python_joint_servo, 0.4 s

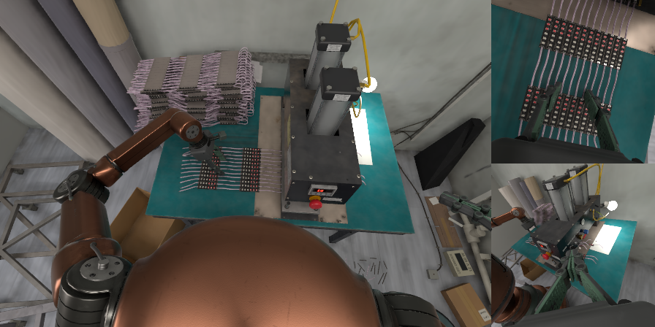R joints -18 43 66 115 -70 98 -42, 305 -477 1136, 67 56 -50, 64 -77 0, 0. L joints 42 47 -42 94 -106 81 -49, 519 136 824, 0 -32 -95, -100 0 0, 57. Torso joints 411. Camera 84 3 1692, 46 3 -89, 7 -100 0
right.servo_j([-0.318, 0.759, 1.153, 2.010, -1.219, 1.704, -0.740])
right.gripper.move(0.000)
left.servo_j([0.730, 0.825, -0.725, 1.634, -1.845, 1.414, -0.853])
left.gripper.move(0.057)
torso.move(0.411)

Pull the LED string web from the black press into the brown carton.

right.servo_j([-0.317, 0.761, 1.153, 2.012, -1.219, 1.703, -0.737])
left.servo_j([0.672, 0.920, -0.687, 1.624, -1.799, 1.400, -0.959])
